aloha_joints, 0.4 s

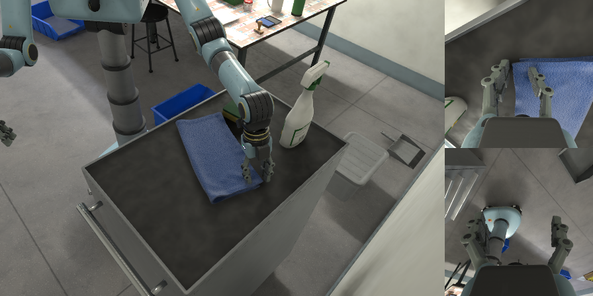R joints 30 0 86 0 -115 0, 516 -241 950, 0 0 -100, 0 -100 0, 104. L joints 57 27 34 10 -82 -1, 623 556 978, 15 14 -98, 36 -93 -8, 36. Torso joints 554. Camera 1144 423 1665, -67 4 -74, -2 100 7
[1.001, 0.469, 0.588, 0.173, -1.429, -0.022, 0.35, 0.518, 0.000, 1.504, 0.000, -2.012, 0.000, 1.00, 0.554]

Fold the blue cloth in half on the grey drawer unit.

[0.997, 0.459, 0.604, 0.167, -1.441, -0.011, 0.18, 0.518, 0.000, 1.504, -0.001, -2.012, 0.000, 1.00, 0.554]
